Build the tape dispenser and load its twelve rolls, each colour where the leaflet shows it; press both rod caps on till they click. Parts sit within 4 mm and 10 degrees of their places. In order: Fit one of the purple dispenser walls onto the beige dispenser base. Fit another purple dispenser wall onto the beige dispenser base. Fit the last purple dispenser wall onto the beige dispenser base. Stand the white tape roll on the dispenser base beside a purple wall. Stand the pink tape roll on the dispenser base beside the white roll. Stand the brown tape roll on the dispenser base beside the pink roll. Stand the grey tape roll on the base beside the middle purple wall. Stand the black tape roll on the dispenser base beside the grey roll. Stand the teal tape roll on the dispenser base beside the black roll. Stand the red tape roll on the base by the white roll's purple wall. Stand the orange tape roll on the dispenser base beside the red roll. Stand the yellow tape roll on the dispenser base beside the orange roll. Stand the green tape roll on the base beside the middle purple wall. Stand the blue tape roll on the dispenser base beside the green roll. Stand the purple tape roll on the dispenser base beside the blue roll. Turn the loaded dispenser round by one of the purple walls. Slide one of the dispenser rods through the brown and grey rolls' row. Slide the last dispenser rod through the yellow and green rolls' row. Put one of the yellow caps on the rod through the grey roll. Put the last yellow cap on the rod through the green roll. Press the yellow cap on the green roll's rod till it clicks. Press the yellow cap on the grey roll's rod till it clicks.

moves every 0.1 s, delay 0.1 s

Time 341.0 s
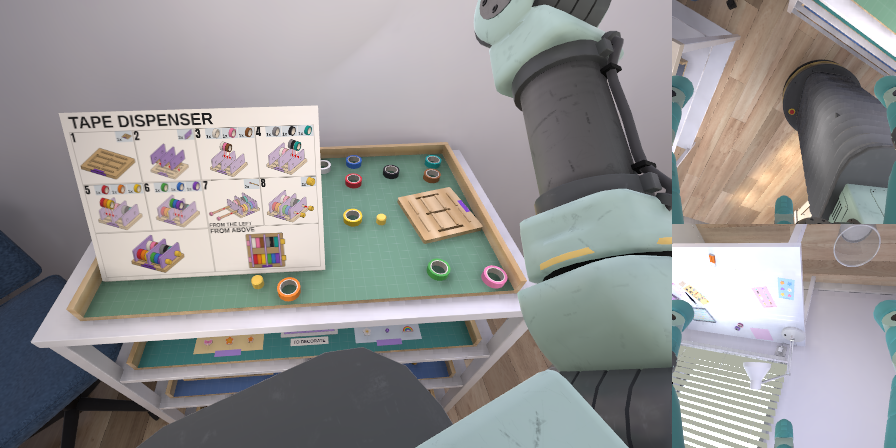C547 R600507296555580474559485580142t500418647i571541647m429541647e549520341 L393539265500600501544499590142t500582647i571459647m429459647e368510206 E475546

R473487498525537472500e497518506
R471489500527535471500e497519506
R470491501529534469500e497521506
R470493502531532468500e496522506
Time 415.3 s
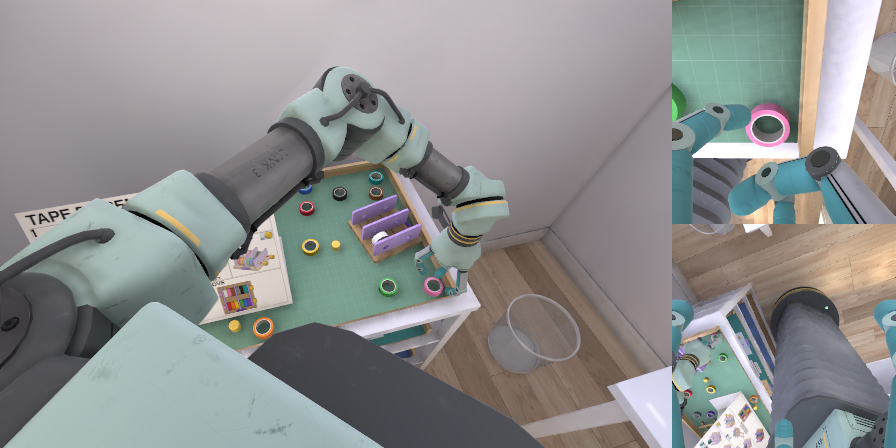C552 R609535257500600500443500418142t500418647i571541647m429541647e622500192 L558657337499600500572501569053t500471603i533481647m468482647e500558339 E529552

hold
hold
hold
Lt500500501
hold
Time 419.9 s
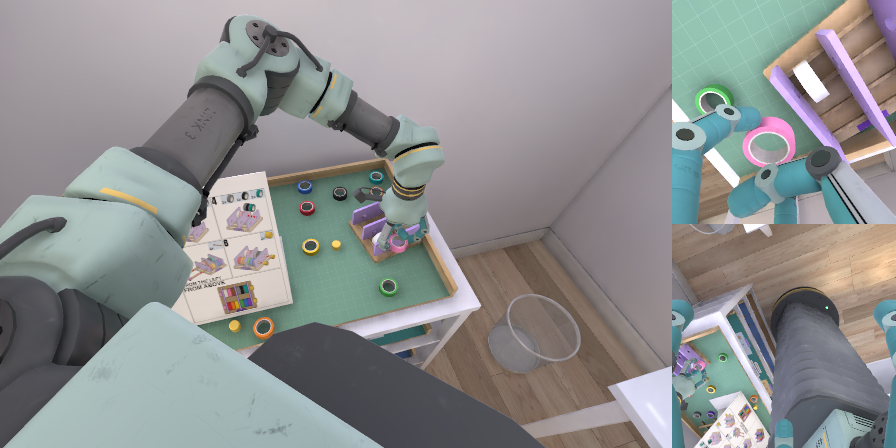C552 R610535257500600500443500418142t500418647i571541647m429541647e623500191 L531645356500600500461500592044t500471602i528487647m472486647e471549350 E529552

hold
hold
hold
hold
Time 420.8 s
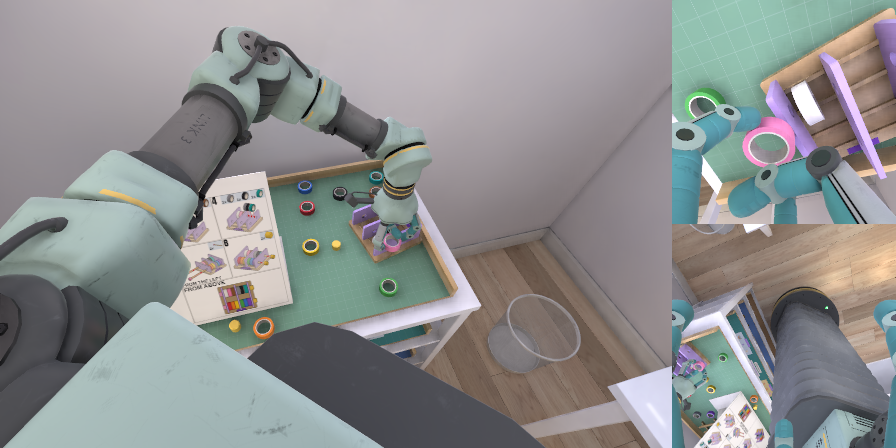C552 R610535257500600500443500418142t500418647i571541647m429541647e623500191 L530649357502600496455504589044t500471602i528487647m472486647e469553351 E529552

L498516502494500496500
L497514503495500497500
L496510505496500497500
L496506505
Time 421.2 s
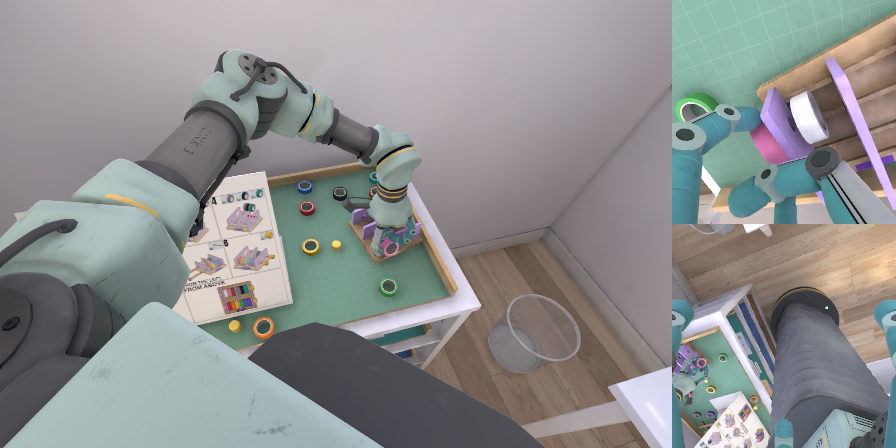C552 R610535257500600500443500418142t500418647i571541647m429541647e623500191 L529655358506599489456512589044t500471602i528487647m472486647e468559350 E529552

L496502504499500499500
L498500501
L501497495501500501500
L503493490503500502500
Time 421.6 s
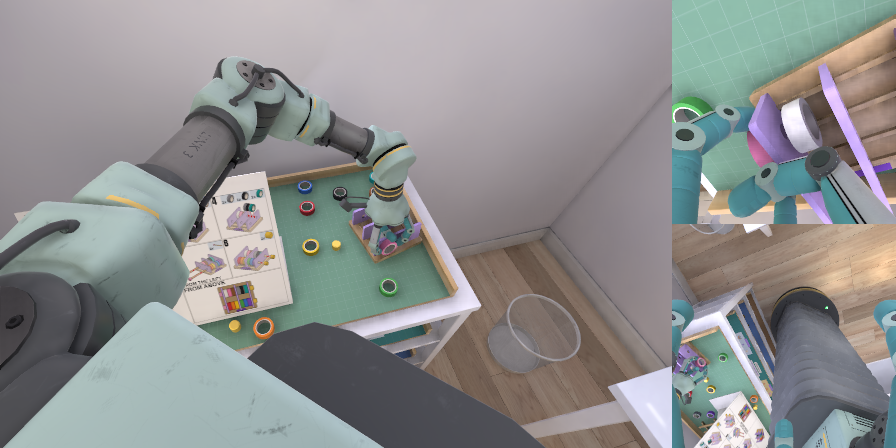C552 R610535257500600500443500418142t500418647i571541647m429541647e623500191 L529656359506599488456513589044t500471602i528486647m472486647e467560350 E529552

L503483491505500502500
L501472495505500502500
L497465503505500502500
L492465511505500503500
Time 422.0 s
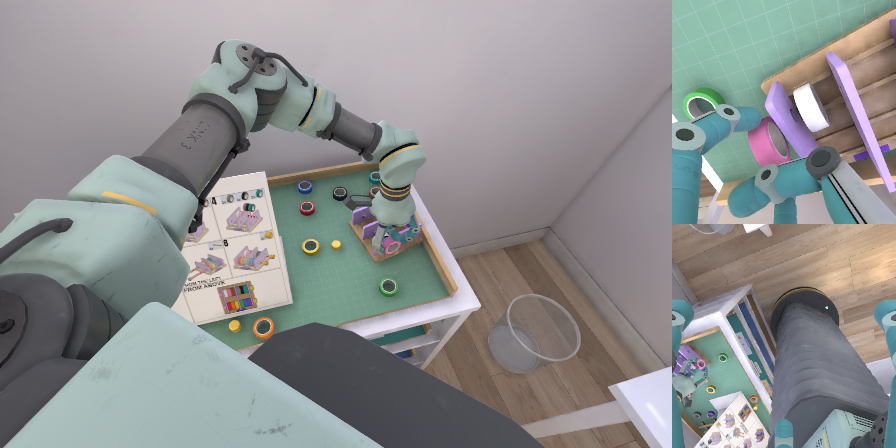C552 R610535257500600500443500418142t500418647i571541647m429541647e623500191 L530648357503600494456506589044t500471602i528487647m473486647e468552351 E529552

L486476523505500503500
L483490532504500502500
L484505528
L489514518
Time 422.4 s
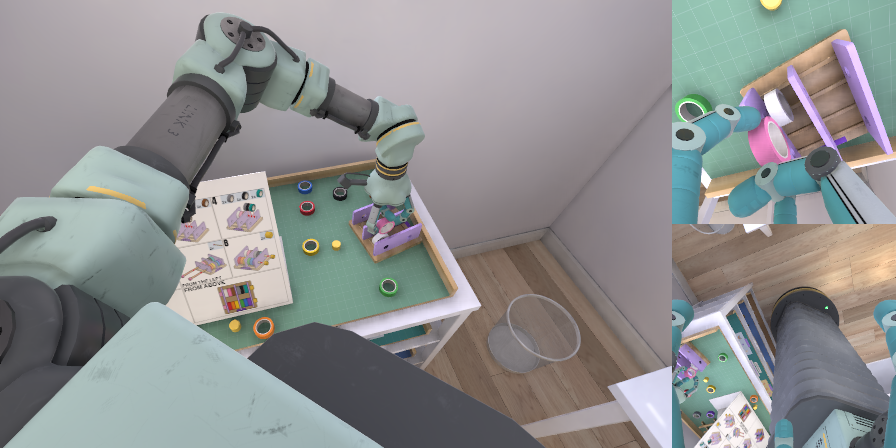C552 R610535257500600500443500418142t500418647i571541647m429541647e623500192 L525643367500600500455501590044t500471602i528487647m473486647e465548351 E529552

L494513508
L497506502501500500500
hold
L499498498
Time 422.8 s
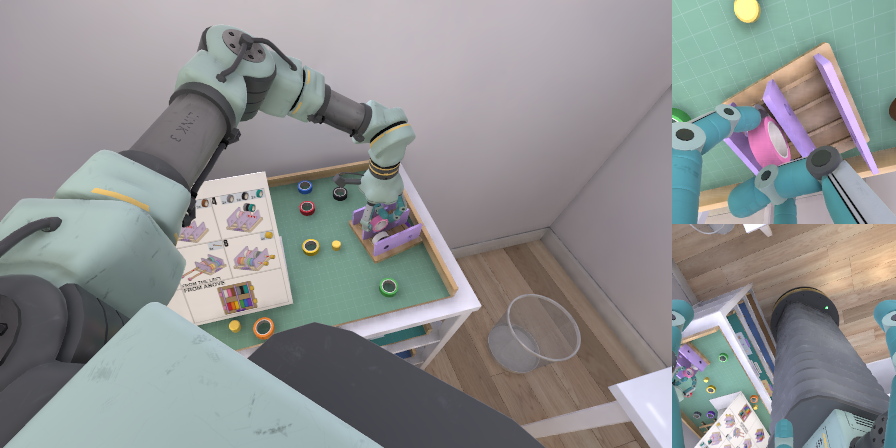C552 R610535257500600500443500418142t500418647i571541647m429541647e623499191 L524646369500600500456500590044t500471602i528487647m473486647e465551351 E529552

hold
L499498500501500501500
L499498501504500503500
L498498502508500504500e515491498
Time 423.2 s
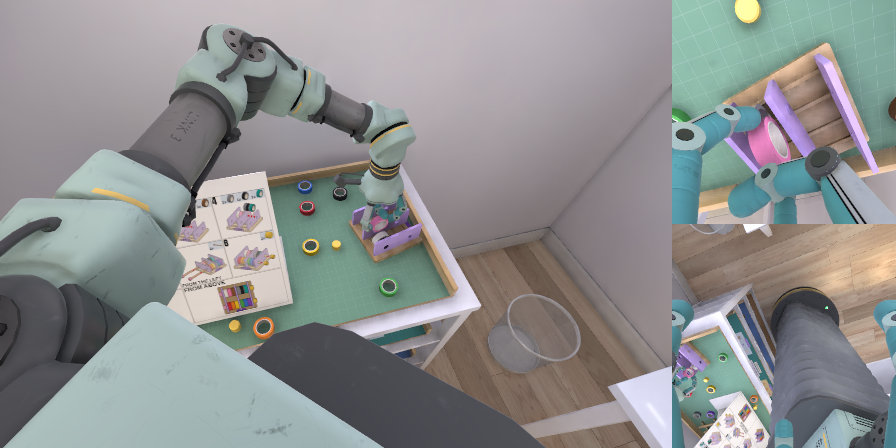C552 R610535257500600500443500418142t500418647i571541647m429541647e623500191 L524646370499600502456498590044t500471602i528487647m473486647e466550351 E529552

L498501500507500504500
L499505499
L498512499498500499500
L498517501495500497500
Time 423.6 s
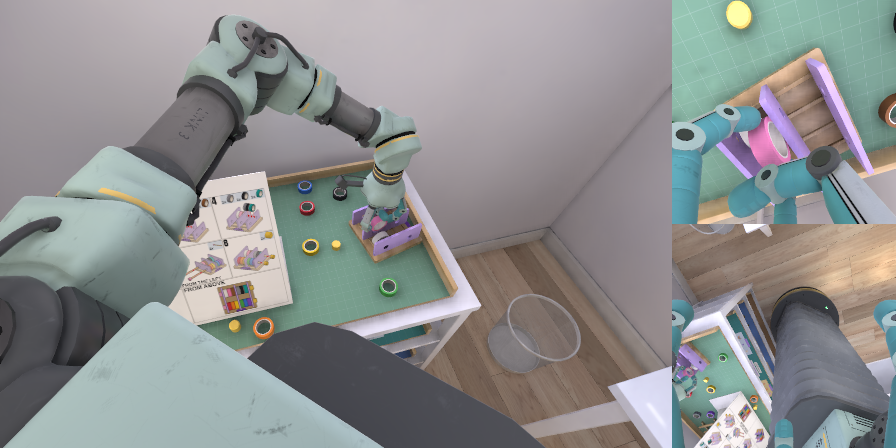C552 R610535257500600500443500418142t500418647i571541647m429541647e623500192 L523648370496600507456492589044t500471602i528487647m473486647e469549351 E529552

L497519501494500497500
L498518500495500497500
L500514498
L501509495
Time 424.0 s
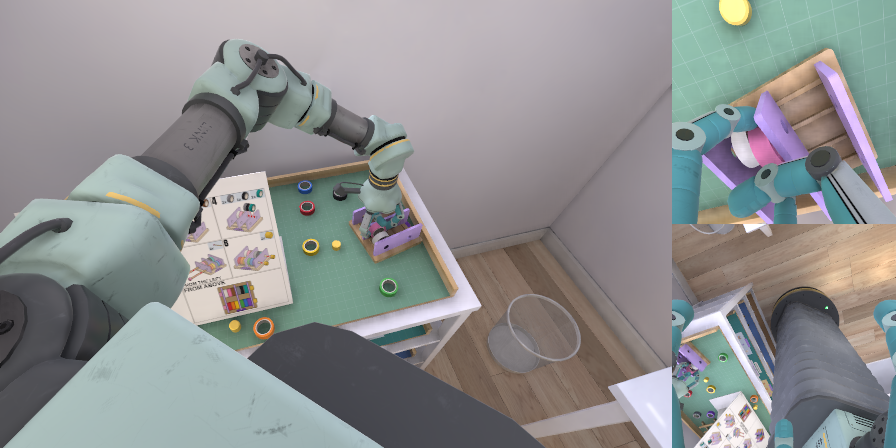C552 R610535257500600500443500418142t500418647i571541647m429541647e623499191 L523655370499600500455499590044t500471602i528487647m473486647e468556350 E529552

L503504492
L503501490
L503500491
L502500493
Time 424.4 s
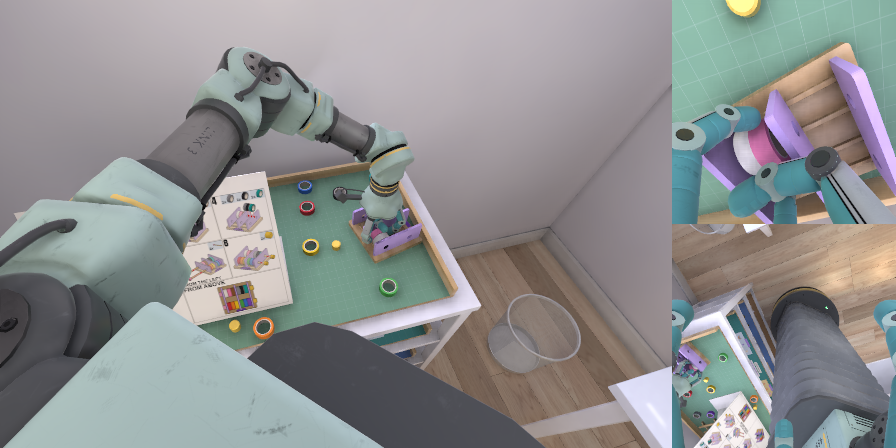C552 R610535257500600500443500418142t500418647i571541647m429541647e623500191 L525657367499600501456499590044t500471602i528487647m473486647e469557350 E529552

L501500495
hold
hold
hold
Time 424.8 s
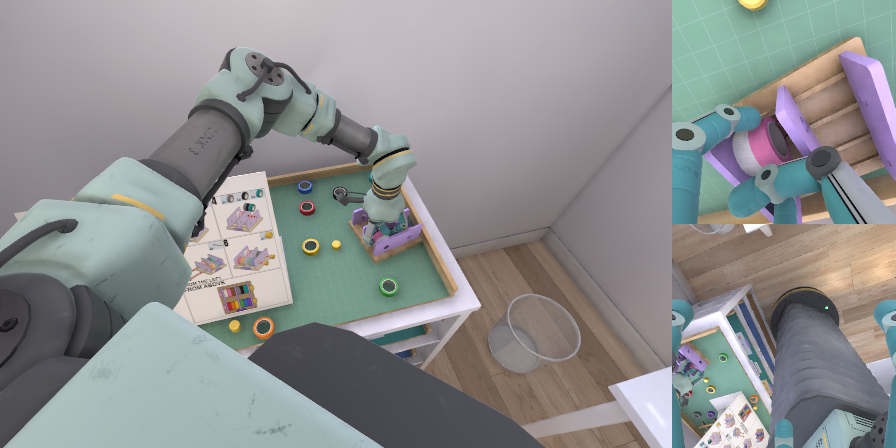C552 R610535257500600500443500418142t500418647i571541647m429541647e623500191 L525657366499600501456499590044t500471602i528487647m473486647e470557350 E529552

hold
Li503498500m497498500
hold
Li503498500
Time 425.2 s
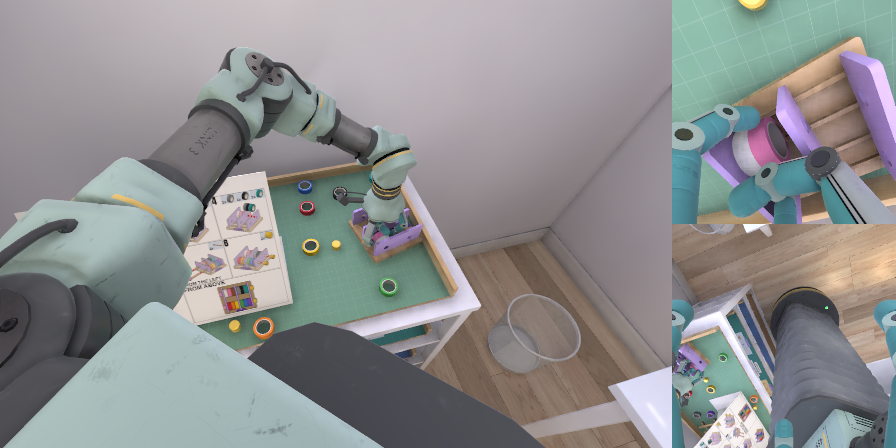C552 R610535257500600500443500418142t500418647i571541647m429541647e623500191 L525657366499600501456499590047t500471602i529485647m471485647e470557350 E529552

Li503498500m497498500
Li502497500m498497500
hold
hold
hold
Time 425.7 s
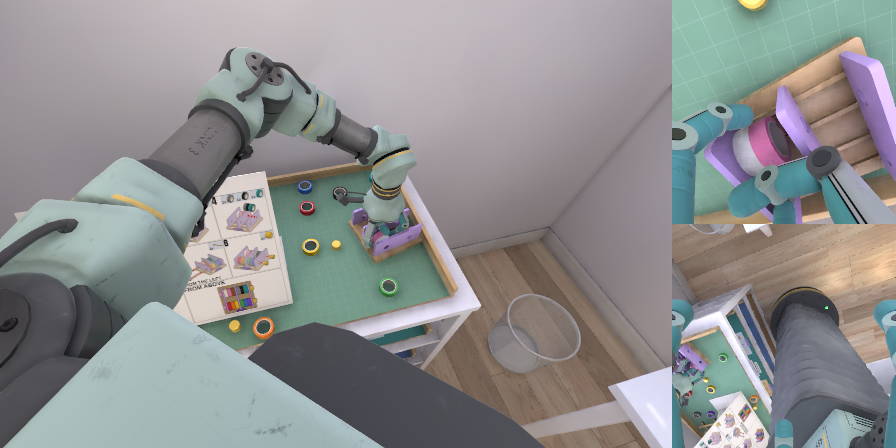C552 R610535257500600500443500418142t500418647i571541647m429541647e623499191 L525657366499600501456499590052t500471602i532482647m468482647e470557350 E529552

Li500499500
Lm499500499
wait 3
L499488499
L499476499
L499465500
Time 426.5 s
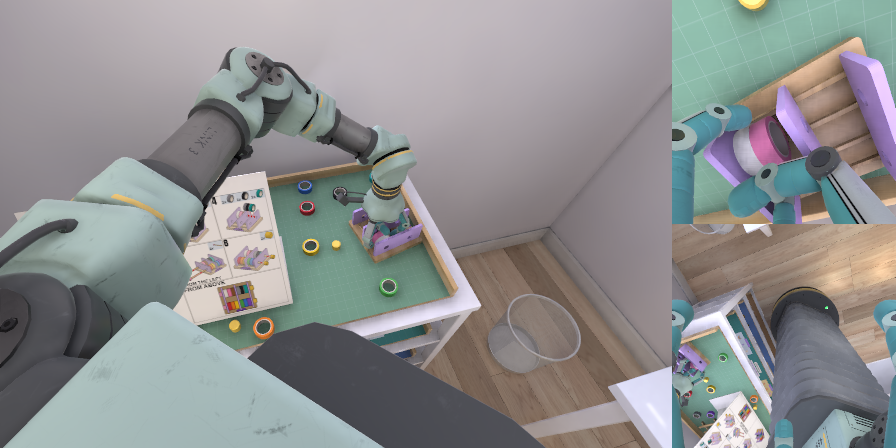C552 R610535257500600500443500418142t500418647i571541647m429541647e623499191 L525655366499600501456499590053t500471602i532481647m467482646e469555350 E529552

L498462500
L498465500
L498471499
L499482499
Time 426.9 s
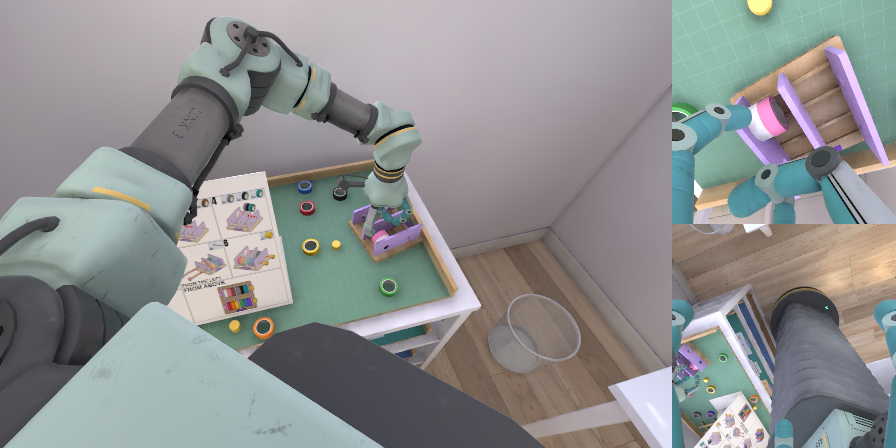C552 R610535257500600500443500418142t500418647i571541647m429541647e623500191 L525642367500600501456499590053t500471602i532481647m467482646e466546351 E529552

hold
hold
hold
hold
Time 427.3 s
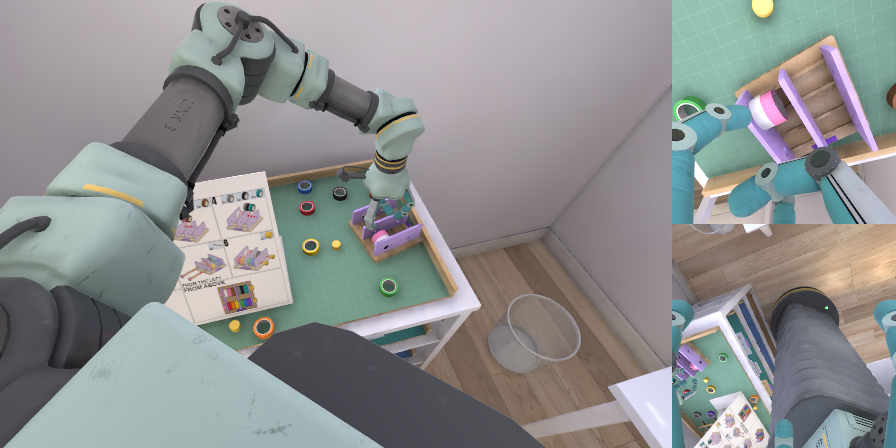C552 R610535257500600500443500418142t500418647i571541647m429541647e623500191 L525639366499600501456499590053t500471602i532481647m467482646e466545351 E529552

B501499499
B506495494
B515487483
B526477471
B535469460
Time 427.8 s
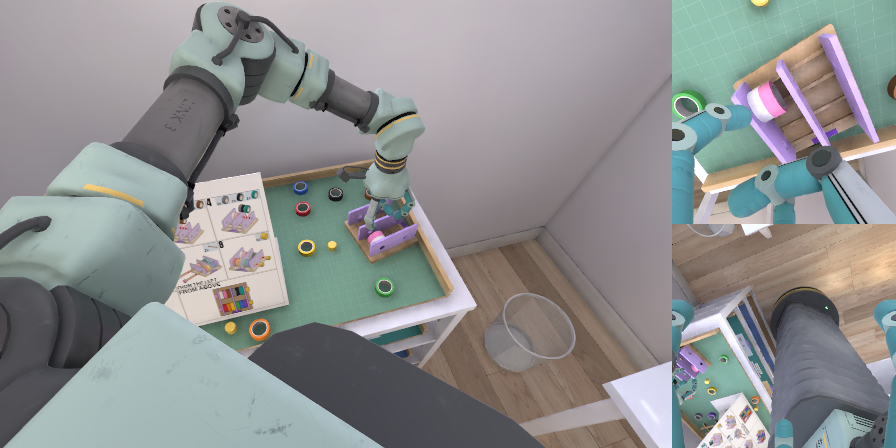C552 R610534257501600500443501418142t500418647i571541647m429541647e628499192 L527639367500600501456500590053t500471602i532481647m467482646e473545353 E529552

B541463453
B544459449
B545458449
B542461452
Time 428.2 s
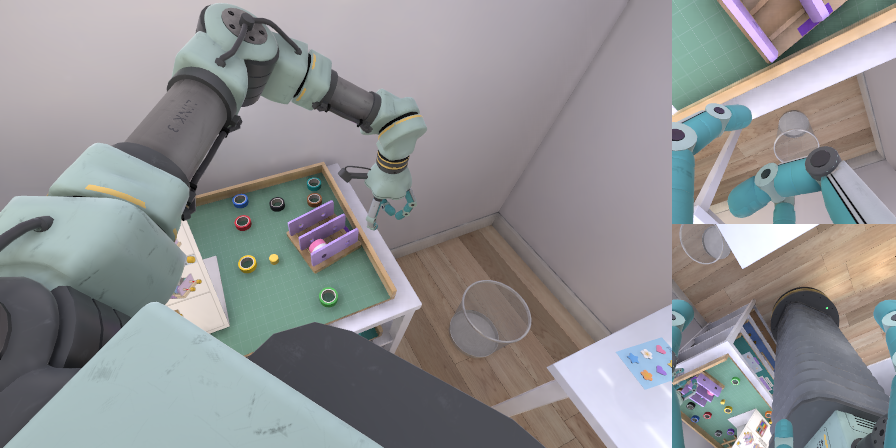C552 R610535257500600500442500418142t500418647i571541647m429541647e625500189 L526640366499600500456499590053t500471602i532481647m467482646e471545352 E529552

B536467458
B528475468
B518484479
B508493491
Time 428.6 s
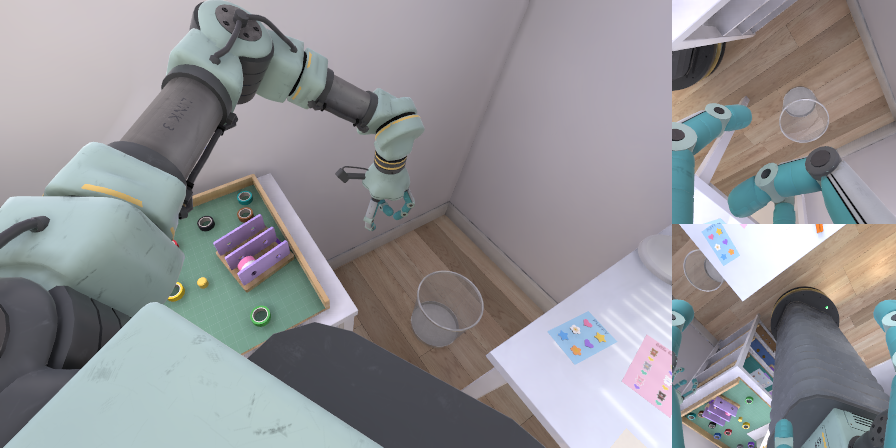C552 R609535256499600500443500418142t500418647i571541647m429541647e621499190 L524639366499600501456499590053t500471602i532481647m467482646e464544351 E529552

hold
hold
hold
hold
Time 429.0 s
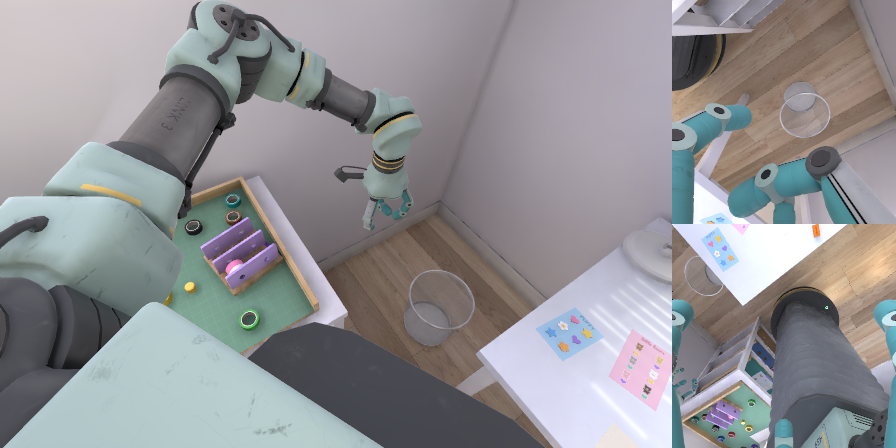C552 R609534256501600500443501418142t500418647i571541647m429541647e623499191 L525639366500600501455499590053t500471602i532481647m467482646e466545351 E529552

hold
hold
hold
hold
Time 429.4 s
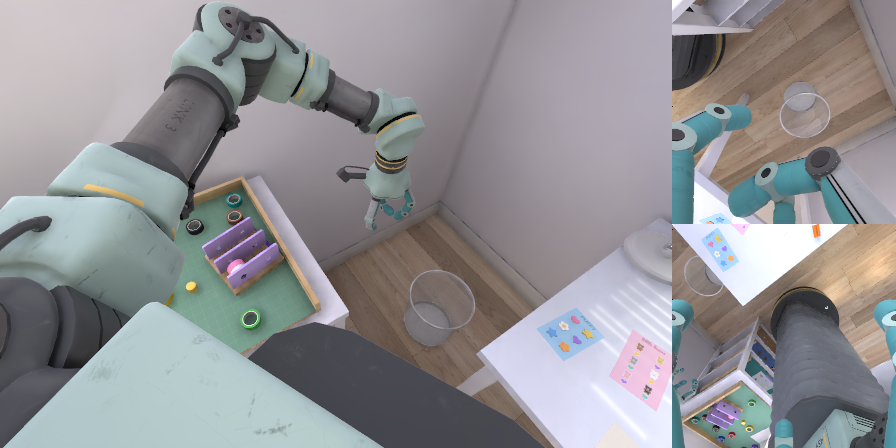C552 R610535257500600500443500418142t500418647i571541647m429541647e622499191 L525639366499600500456499590053t500471602i532481647m467482646e465545351 E529552

hold
hold
hold
E508500
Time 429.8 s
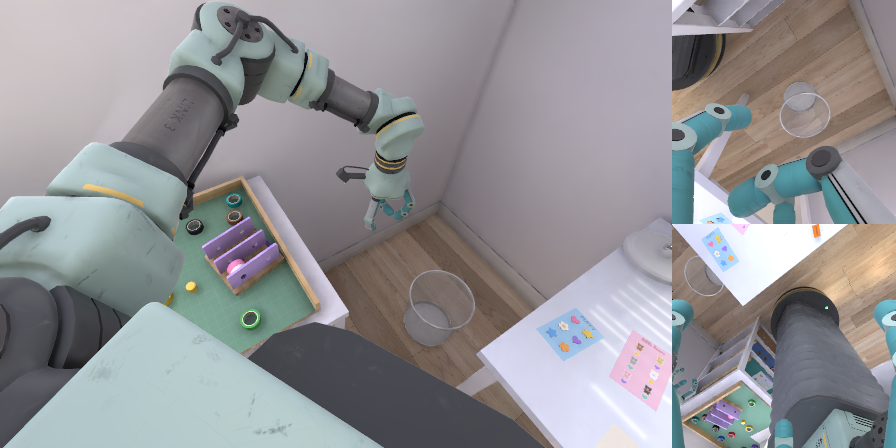C552 R610535257500600500443500418142t500418647i571541647m429541647e623500191 L525639367500600501456499590053t500471602i532481647m467482646e466545351 E529552

E532500
E566499
E597499
E615498
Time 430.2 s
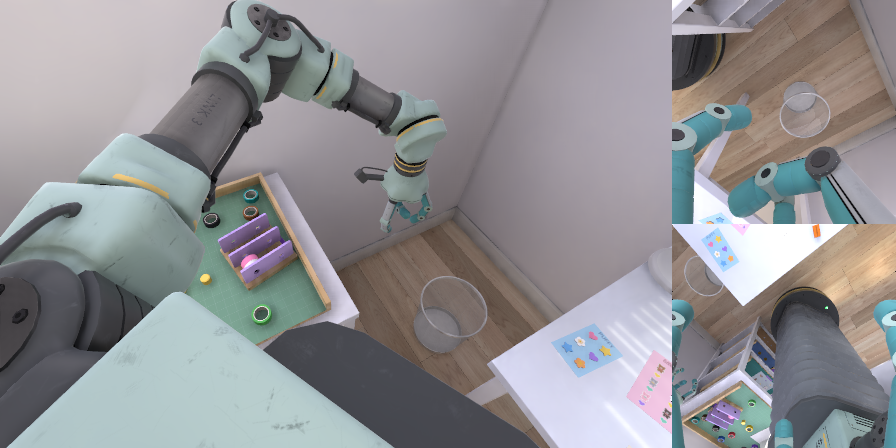C552 R613535233500600500427500432142t500418647i571541647m429541647e611500166 L553639358499600501476499597053t500471602i532481647m467482646e492545355 E542552

E615498
E595498
E560499
hold
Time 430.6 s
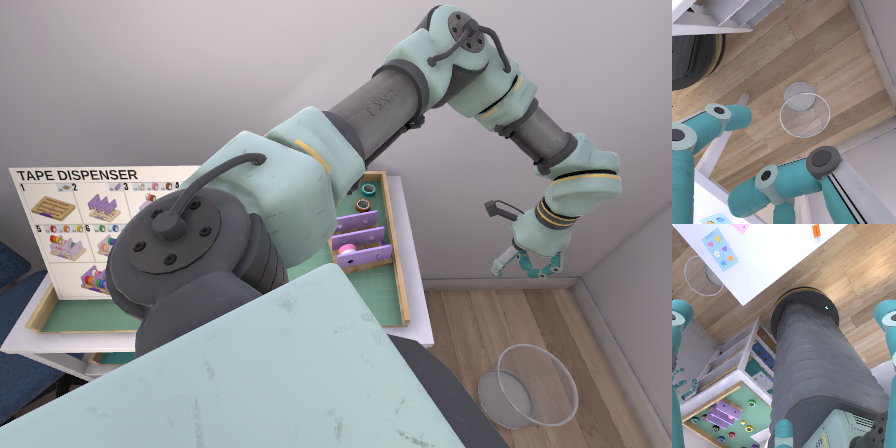C552 R605535188500600500406500466142t500418647i571541647m429541647e578500127 L599639327500600501515499599053t500471602i532481647m467482646e541545348 E564551

hold
hold
hold
hold
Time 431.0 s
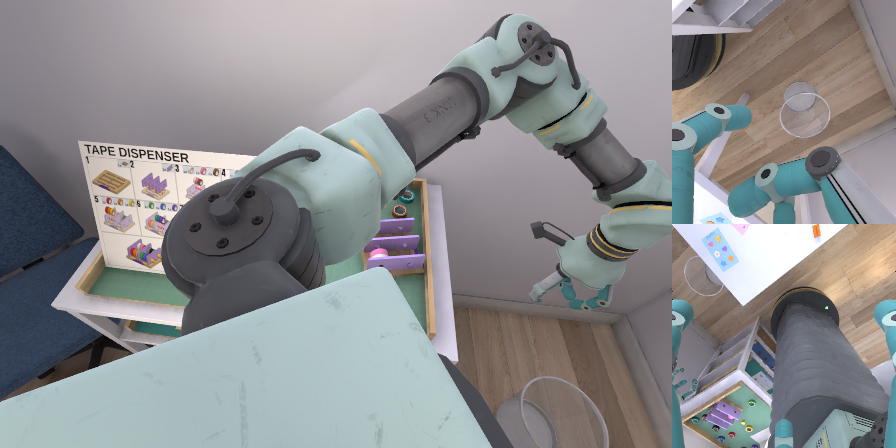C552 R602535182500600500404500472142t500418647i571541647m429541647e571500123 L605640320500600501522499598053t500471602i532481647m467482646e549545345 E568551

hold
L489499511500497500500
L479499523500493500500
L469499537500489500500
L463500544500486500500
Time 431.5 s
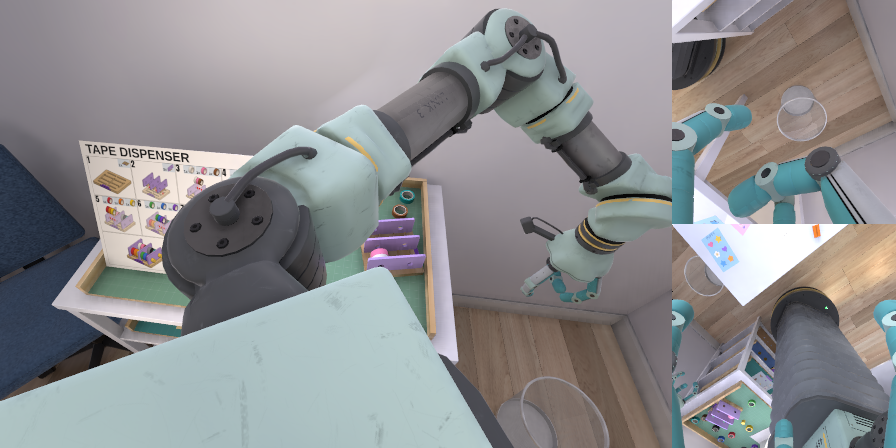C552 R602535182500600500404500472142t500418647i571541647m429541647e571500123 L599639327500600501514499599053t500471602i532481647m467482646e543544351 E568551

L459501548500485500500
L458502548500485500500e454507531
L459502548499485500500
L459503548500485500500
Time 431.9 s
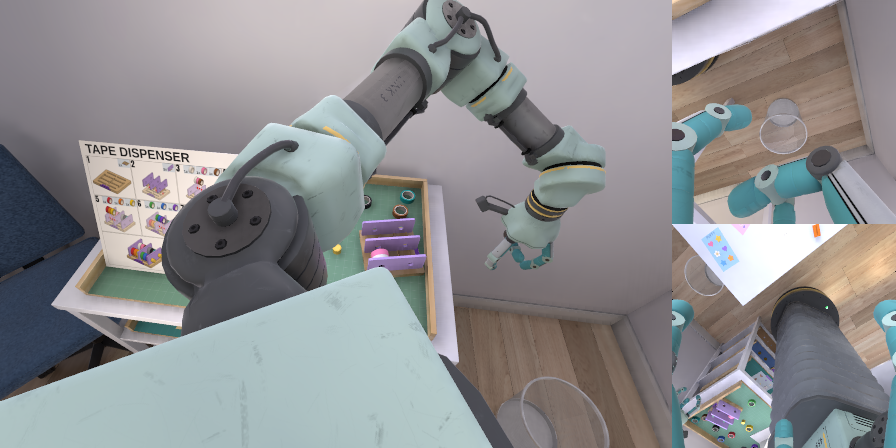C552 R602535182500600500404500472142t500418647i571541647m429541647e571500122 L584640345500600500495500600053t500471602i532481647m467482646e526545363 E568551

L460502548500485500500e454509521
L459502547500485500500e454510518
L459502548500485500500e456510515
L459502548500485500500
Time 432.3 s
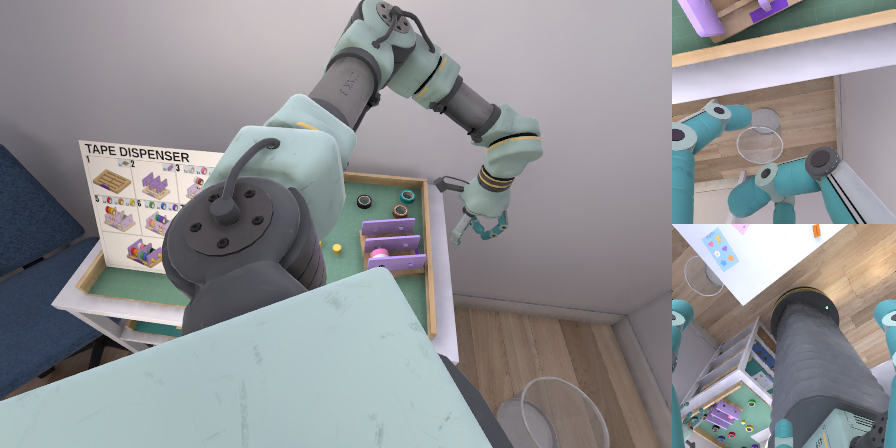C552 R602535182500600500404500472142t500418647i571541647m429541647e571500123 L570642363500600500475500597053t500471602i532481647m467482646e508548370 E568551

L459502548500485500500
L459503547500485500500
L460507546500485500500
L462512545500485500500
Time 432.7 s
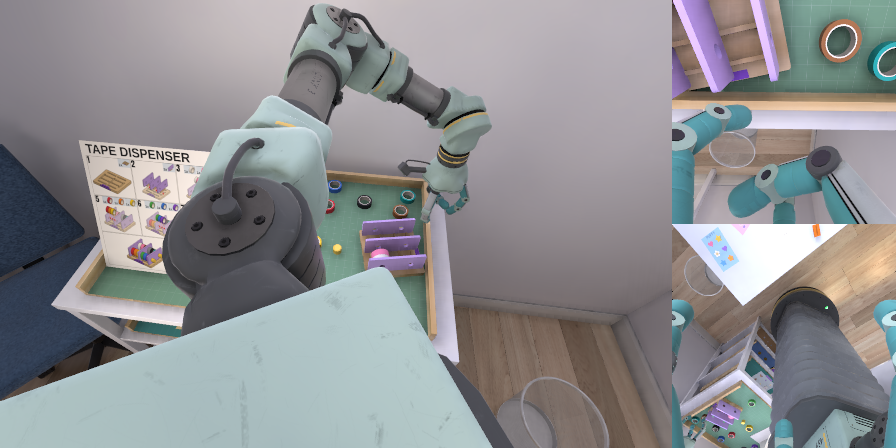C552 R602535182500600500404500472142t500418647i571541647m429541647e572500122 L555644381500600499457501590053t500471602i532481647m467482646e493551373 E568551

L464520542500485500500
L468526537501486500500
L476528527501489500500
L486525516
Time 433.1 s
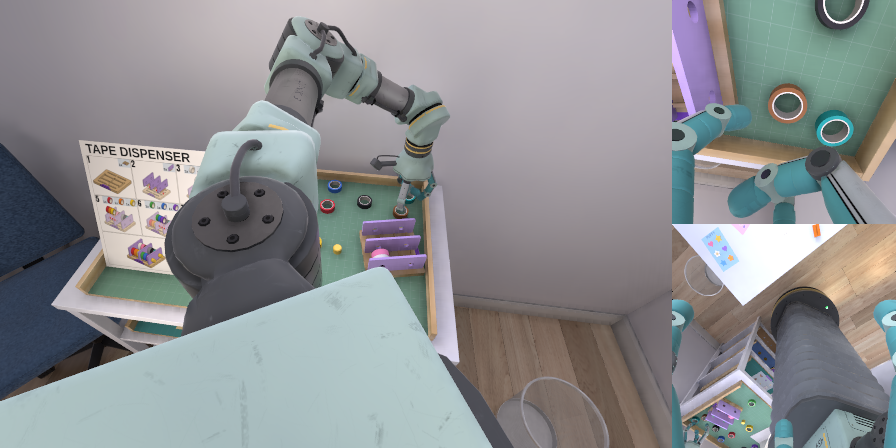C552 R602535182500600500404500472142t500418647i571541647m429541647e572500122 L543653395500600500441500581053t500471602i532481647m467482646e487556373 E568551

L494516506500497500500
hold
hold
hold
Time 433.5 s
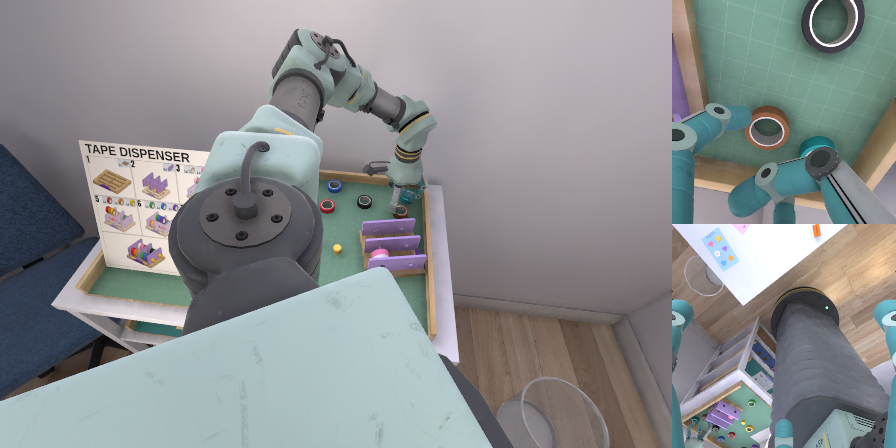C552 R602535182500600500404500472142t500418647i571541647m429541647e572500122 L541657397500600499439501579053t500471602i532481647m467482646e488558373 E568551

hold
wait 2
L500498498
L501498497
hold
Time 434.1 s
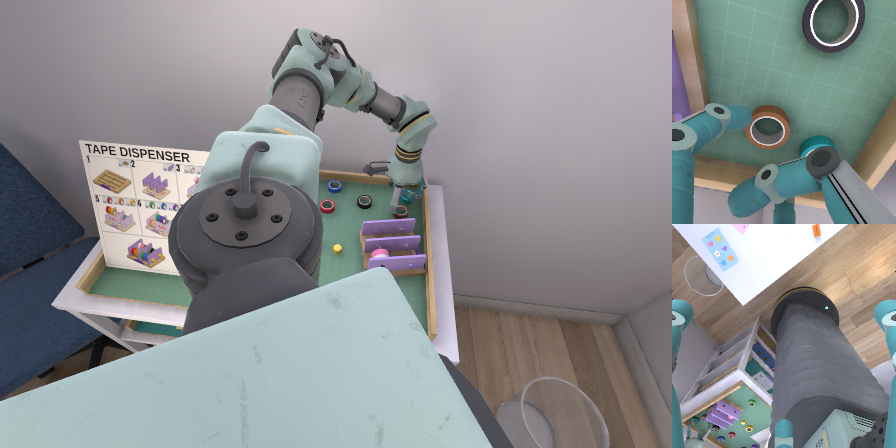C552 R602535182500600500404500472142t500418647i571541647m429541647e572500122 L542657397500600499439500579053t500471602i532481647m467482646e488558373 E568551

hold
hold
L499505499501501500500
L498512499e509504499
L498516499
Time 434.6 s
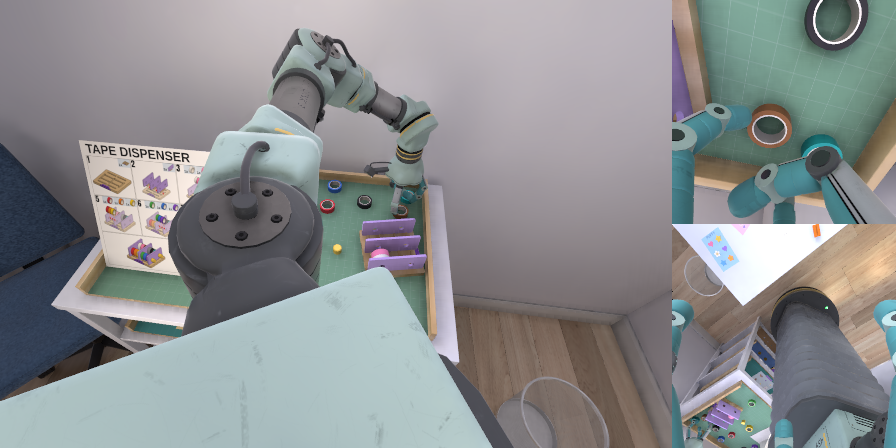C552 R602535182500600500404500472142t500418647i571541647m429541647e572500122 L542659397500600500440500580053t500471602i532481647m467482646e490559373 E568551

L499515500
L499509500
L499503499
hold
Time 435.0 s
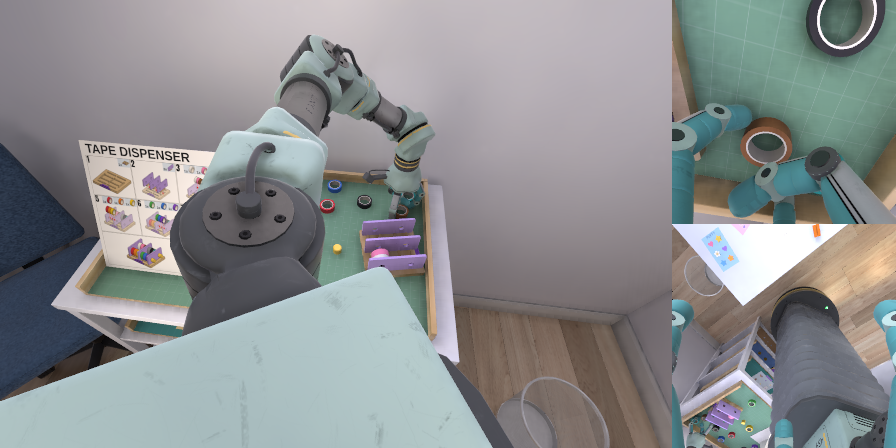C552 R602535182500600500404500472142t500418647i571541647m429541647e572500122 L541664397500600500440500580053t500471602i532481647m467482646e491561372 E568551

hold
hold
Li493504499m508504500
hold
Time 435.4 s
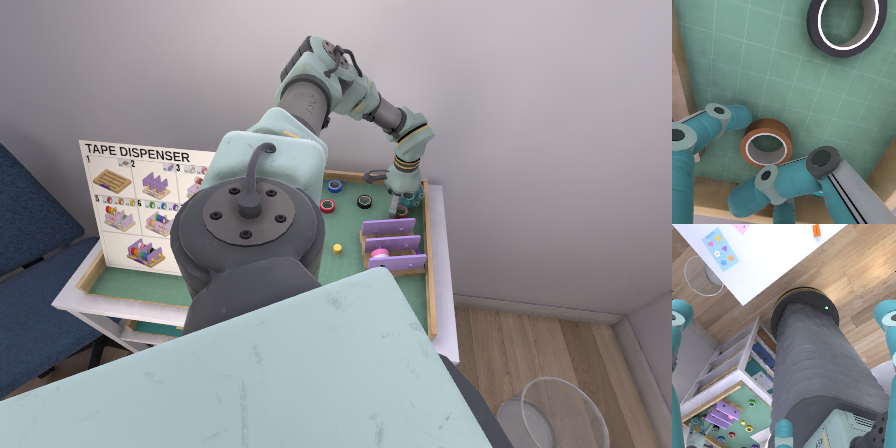C552 R602535182500600500404500472142t500418647i571541647m429541647e572500122 L542664397500600500440500580051t500471602i531482647m469482646e492561373 E568551

Li494504500
Li496502500m504502500
Li493503500m506503500
Li491503499m509503500
Li489503498m511503499
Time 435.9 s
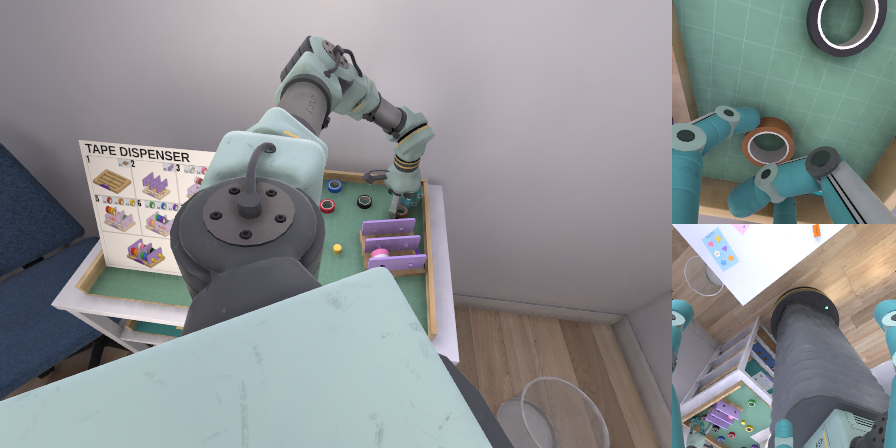C552 R602535182500600500404500472142t500418647i571541647m429541647e572500123 L542664397500600500440500580043t500471602i526486648m473486648e491561373 E568551

Li488502496m513502497
Li487502495m514501495
Li486501494m515500493
hold
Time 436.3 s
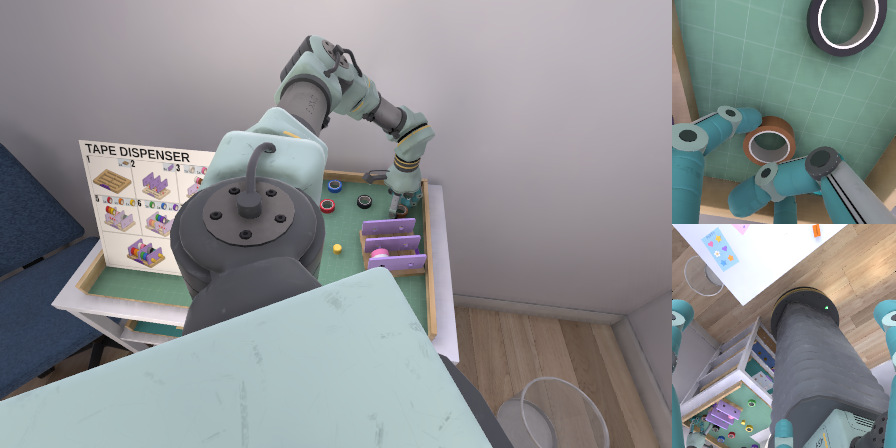C552 R602535182500600500404500472142t500418647i571541647m429541647e572500123 L542664397500600500440500580042t500471602i526486647m474487647e491561373 E568551

hold
hold
L500485498i498500500m501500500
L499470496500501500500i499500500
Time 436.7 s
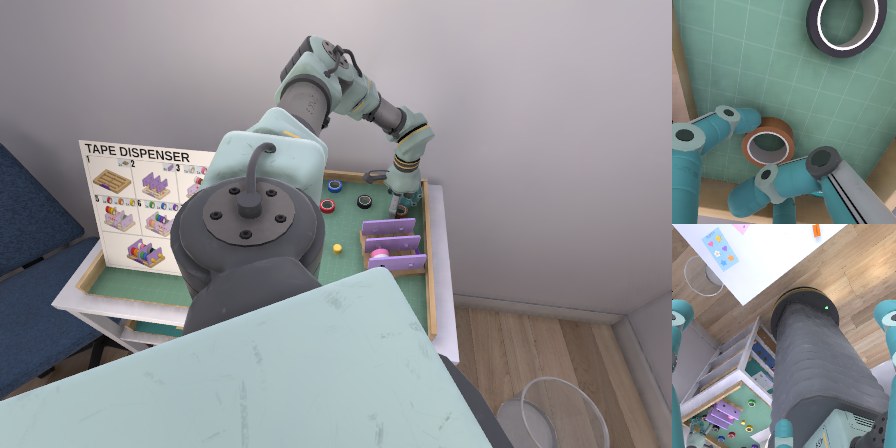C552 R602535182500600500404500472142t500418647i571541647m429541647e572500122 L542663397500600500440500580043t500471602i527486647m474486646e491560373 E568551

L496456487500506500500
L492452477500511500500e469482502
L488458463500516500500
L485469453500517500500
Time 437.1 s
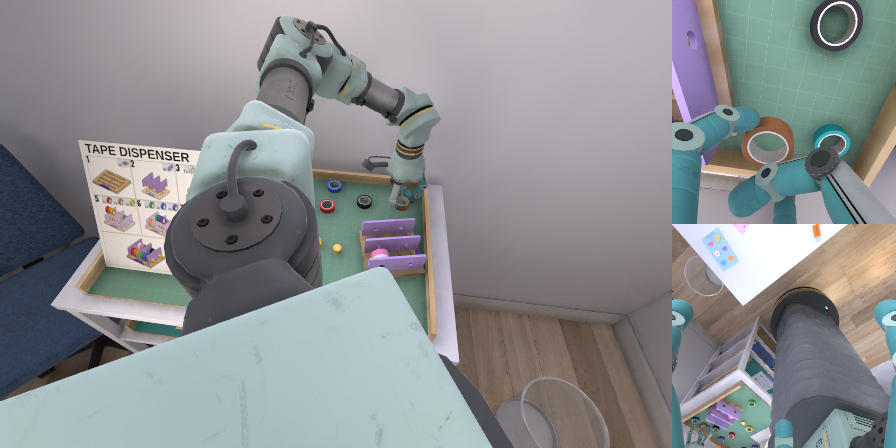C552 R602535182500600500404500472142t500418647i571541647m429541647e571500122 L539647390500600501450500587044t500471602i528486647m473486647e479553373 E568551

L483483445500517500500
L482493442500517501500
L481498440499517501500
L482499440499517500500
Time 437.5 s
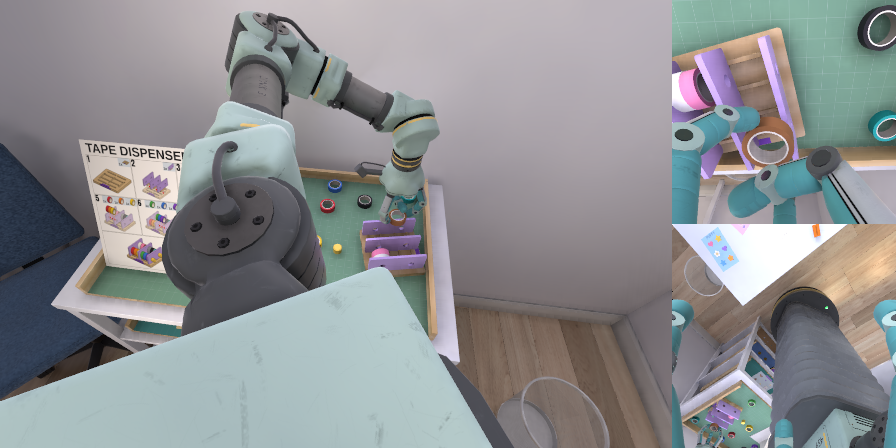C552 R602535182500600500404500472142t500418647i571541647m429541647e572499123 L533643369500600501471499596044t500471602i528486647m473486647e470552373 E568551

L482499442499516500500
L483500446500515500500
L486504458500511500500
L491509472499507500500
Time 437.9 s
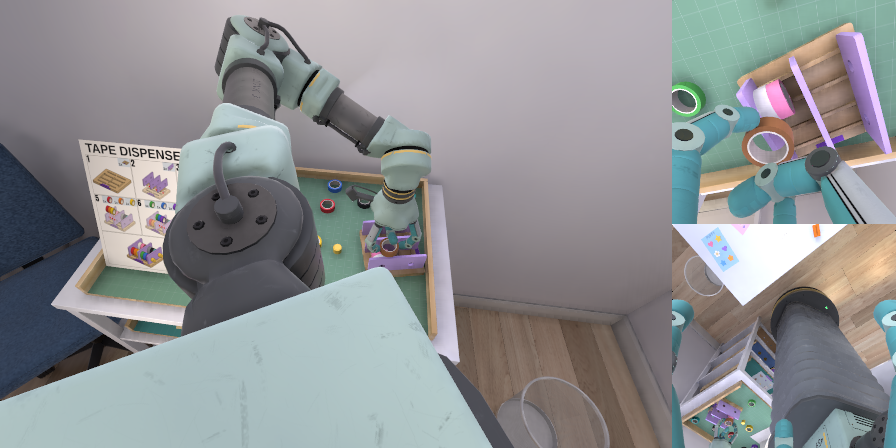C552 R602535182500600500404500472142t500418647i571541647m429541647e572499123 L527643349500600501489499599044t500471602i528486647m473486647e468554372 E568551

L496508486499504500500
L498504494
hold
L499499499
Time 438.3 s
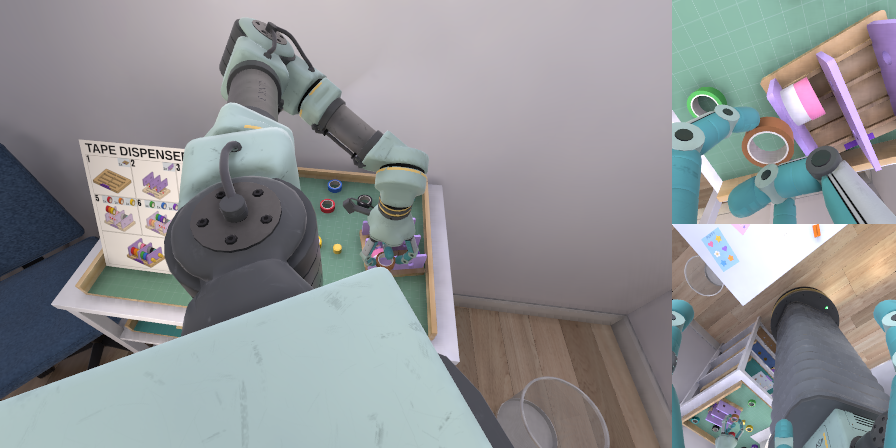C552 R602535182500600500404500472142t500418647i571541647m429541647e572499123 L526646346500600500493500600044t500471602i528486647m473486647e469554372 E568551

hold
L500499500
L500504500498499500500
L500510501496499500500
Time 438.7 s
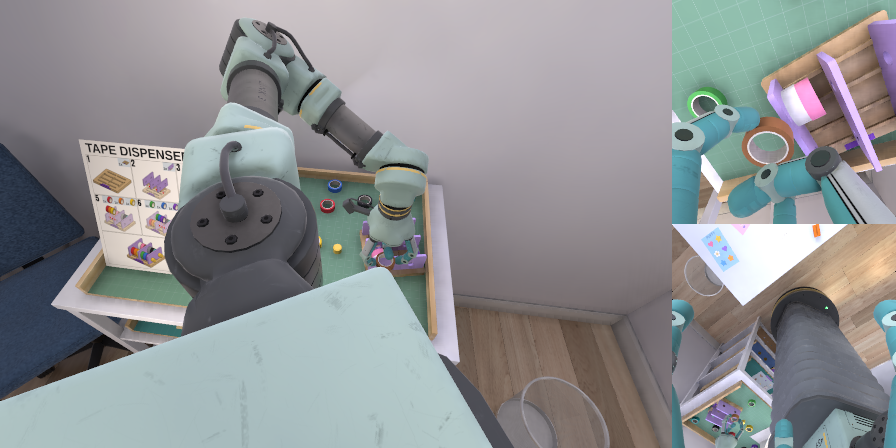C552 R602535182500600500404500472142t500418647i571541647m429541647e572499123 L526646346500600499492501600044t500471602i528486647m473486647e470555373 E568551

L500515501494499500500
L499517501493500500500
L499516502493500499500
L498514504494500499500
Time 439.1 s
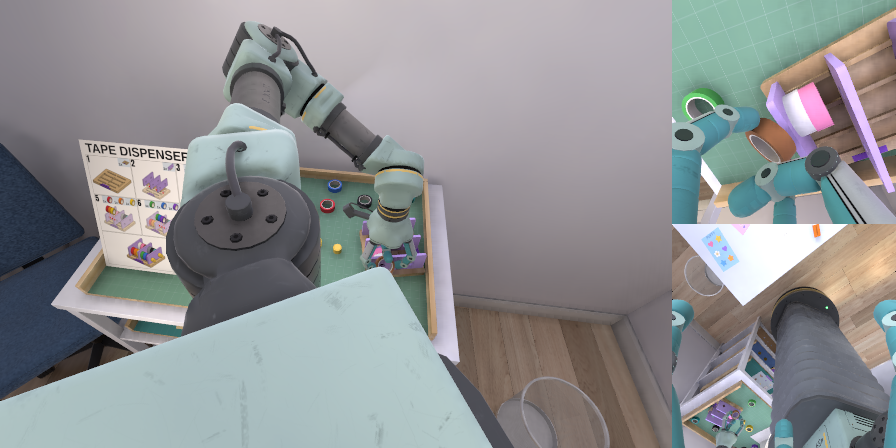C552 R602535182500600500404500472142t500418647i571541647m429541647e572499123 L526652346500600491492509599044t500471602i528486647m473486647e470556373 E568551

L499510506496500499500
L499506506497500500500
L499502504
hold
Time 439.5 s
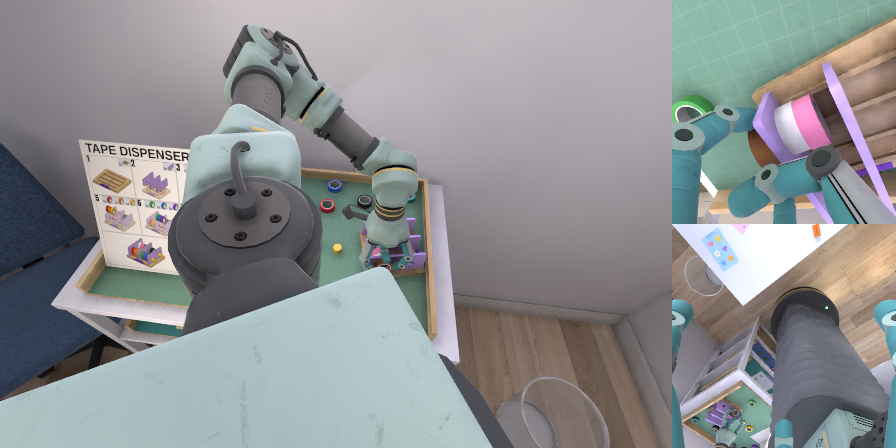C552 R602535182500600500404500472142t500418647i571541647m429541647e572499123 L526656348501599486492514599044t500471602i528486647m473486647e471557372 E568551

L499497495502500500500
L500494490504500500500
L500483489505500500500
L500472494505500500500
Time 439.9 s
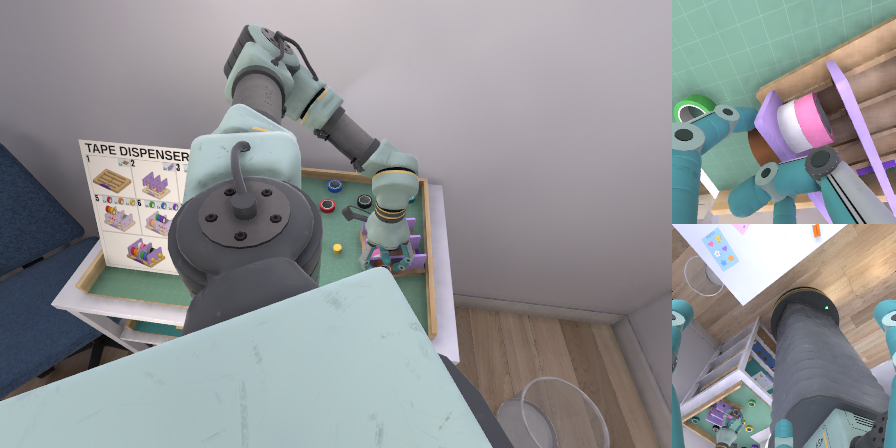C552 R602535182500600500404500472142t500418647i571541647m429541647e572499123 L526654346500599490492510599044t500471602i528486647m473486647e471556372 E568551

L499464503506500500500
L498465512506500501500
L497476526506500501500
L497490536
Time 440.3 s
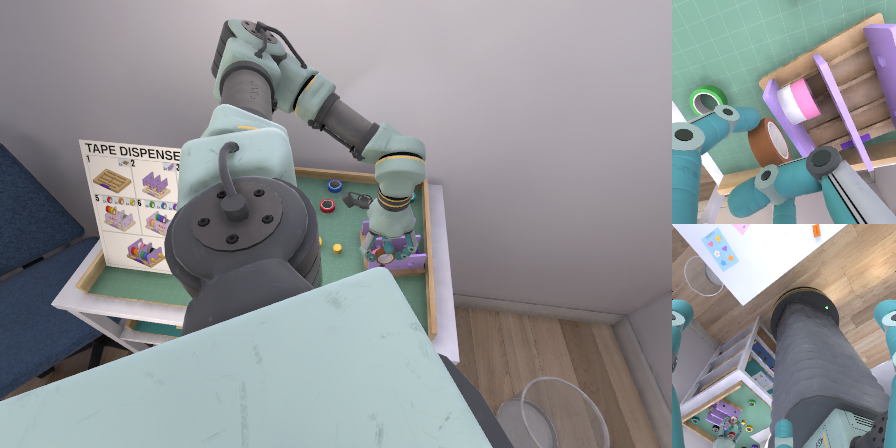C552 R602535182500600500404500472142t500418647i571541647m429541647e572499123 L526642350500600498492502600044t500471602i528486647m473486647e465554372 E568551

L497505532503500500500
L498514521
L498513508
hold
